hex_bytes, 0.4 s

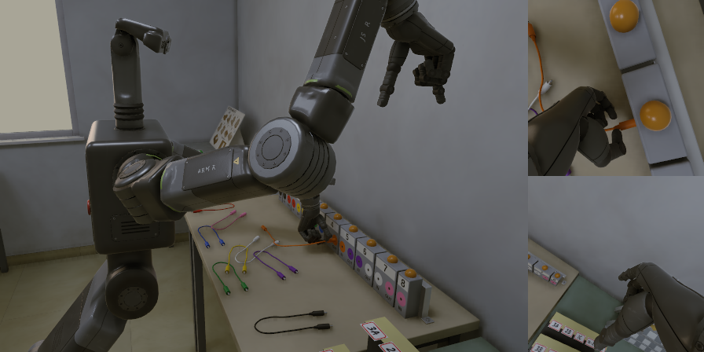R 252 82 699, 0 100 0, 94 0 33, 72, tips 15 -12 123, 15 106 124, 6 44 74, -10 40 66, -21 39 60. L 206 615 1217, 49 75 -45, 39 -65 -65, 8, tips 16 -31 106, 19 -63 107, 6 -45 71, -10 -40 64, -21 -40 57. Base. Camera 652, 0 30 95, 100 -1 0

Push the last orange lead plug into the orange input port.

7FF7F47FC80080080040A80080080080080080080080080080080080080080080075B8316BE7F779F88CDE77FD7F57ED7F48047FA80080B80F80180480E7FC80080D800800800
